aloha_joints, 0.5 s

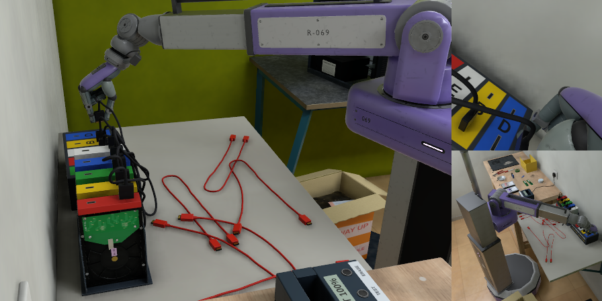R joints 62 83 201 30 -62 -53, 475 -601 116, -1 8 -100, 95 -30 -3, 2, tips 14 31 122, 20 64 123, 7 32 70, -8 29 65, -17 31 57. Torso joints 705. Base. Camera 912 567 604, -52 -74 -43, -82 57 2
[1.084, 1.445, 0.201, 0.530, -1.082, -0.924, 0.02, 0.014, 0.031, 0.122, 0.020, 0.064, 0.123, 0.007, 0.032, 0.070, -0.008, 0.029, 0.065, -0.017, 0.031, 0.057, 0.705, 0.000, 0.000, 0.000]

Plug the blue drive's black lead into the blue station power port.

[1.013, 1.432, 0.171, 0.135, -0.818, -0.733, 0.00, 0.020, 0.056, 0.112, 0.019, 0.038, 0.114, 0.007, 0.032, 0.070, -0.008, 0.029, 0.064, -0.016, 0.031, 0.058, 0.705, 0.000, 0.000, 0.000]
